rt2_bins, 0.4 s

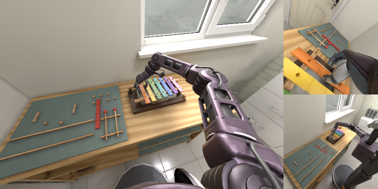R 558 -118 128, 0 1 -100, -5 100 0, 32, tips 12 17 105, 20 61 105, 5 62 105, -8 36 47, -19 35 43. Base. Head -13 47. Camera 129 -20 548, 66 -15 -74, -22 -97 0

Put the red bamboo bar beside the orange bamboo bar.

0 121 191 131 132 129 128 152 128 128 128 128 128 128 128 128 128 128 126 133 129 126 131 128 128 128 128 128
